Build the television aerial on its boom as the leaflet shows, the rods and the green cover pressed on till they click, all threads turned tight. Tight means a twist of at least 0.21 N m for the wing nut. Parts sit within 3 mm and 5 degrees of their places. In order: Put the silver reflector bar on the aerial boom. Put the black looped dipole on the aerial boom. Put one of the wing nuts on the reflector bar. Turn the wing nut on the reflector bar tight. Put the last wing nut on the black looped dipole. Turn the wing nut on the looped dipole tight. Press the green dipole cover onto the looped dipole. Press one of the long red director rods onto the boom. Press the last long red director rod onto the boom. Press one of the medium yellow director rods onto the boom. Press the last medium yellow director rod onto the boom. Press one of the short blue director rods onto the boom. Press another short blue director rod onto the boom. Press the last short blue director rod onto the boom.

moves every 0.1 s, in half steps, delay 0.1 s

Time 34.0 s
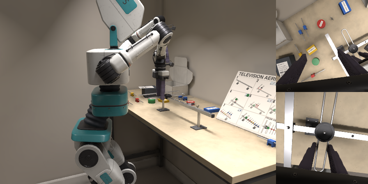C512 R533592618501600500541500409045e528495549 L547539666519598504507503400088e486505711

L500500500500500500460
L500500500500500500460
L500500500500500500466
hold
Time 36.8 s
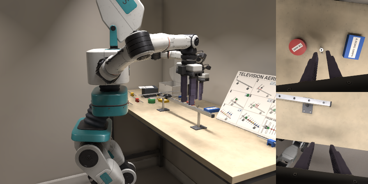C512 R555572516500600501541501409046e502507462 L597601647500600500563500422024e529525677

R500500500498500501500
hold
L501504502
L501514502
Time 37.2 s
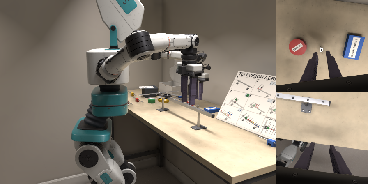C512 R555572516500600500541500409046e502507462 L597601647500600500563500422024e529525677

L501528502500498500500
L499540503
L499546503
L501538502
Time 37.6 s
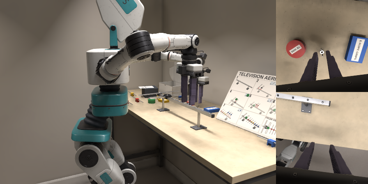C512 R555572516500600500541500409046e502507462 L597607648500600500563500423024e529528677

L500526500
hold
hold
hold
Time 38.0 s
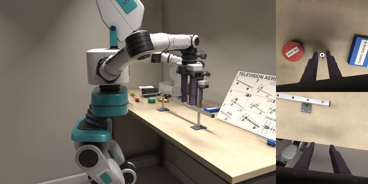C512 R555572516500600500541500409046e502507462 L597612648500600500563500423024e529531677

L500500500500500500476
hold
hold
hold
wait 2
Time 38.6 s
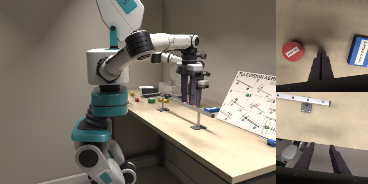C512 R555572516500600500541500409046e502507462 L597612648500600500563500423002e529531677

L500492500
L500472500
L494446500500502500500e490468509
L479420499500508500500e483452520
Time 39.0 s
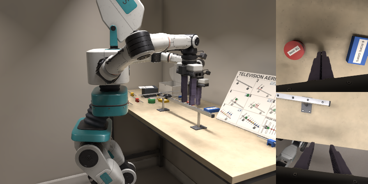C512 R555572516500600500541500409046e502507462 L597608648500600500563500423002e529530677

L458408499500514500500e470444537
L436412498500522500500e461448548
L419426497501528502500e454456553
L408440494501534502500e450466554
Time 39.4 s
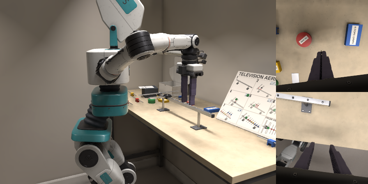C512 R555572516500600500541500409046e502507462 L587589648502600500553499415002e523518685

L399452495499536503500e448478555
L393466495499538504500e449486550
L391476493501540504500e450490546
L389480494501540502500e447494544
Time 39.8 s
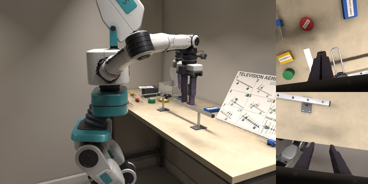C512 R555572516500600500541500409046e502507462 L565580646501600500528500404002e511513697

L389484494499540503500e448502542
L389490494499540504500e451504537
L401504494501534504500
L434522496501524502500
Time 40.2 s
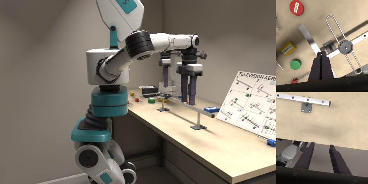C512 R555572516500600500541500409046e502507462 L541577645502600500499500400002e499512707

L466530498499512503500
L487520500
L497508499501502502500
hold
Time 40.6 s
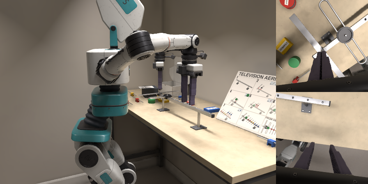C512 R555572516500600500541500409046e502507462 L534581645501600500491500400002e496515710

L500500500
hold
L498504501
L498510501
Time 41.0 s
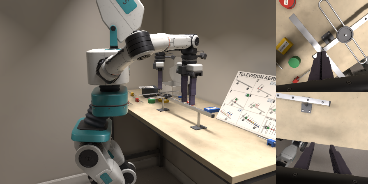C512 R555572516500600500541500409046e502507462 L534581645500600500490500400002e496515710

L498512501
L500510500
L500510500
L500510500500516500500
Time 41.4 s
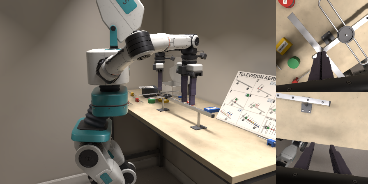C512 R555572516500600500541500409046e502507462 L534584645500600500490500400002e496516710

L500506500500558500500
L500504500500592500500e501506502
L500504500500604500500
L500504500500590500500
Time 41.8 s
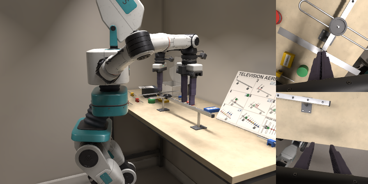C512 R555572516500600500541500409046e502507462 L534584645500600500446500416002e497517710

L500504500500550500500
L500504500500516500500
hold
hold
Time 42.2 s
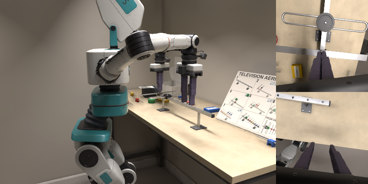C512 R555572516500600500541500409046e502507462 L534584645500600500422500437002e497518710

L500500500
hold
hold
hold
L500500500500500500532
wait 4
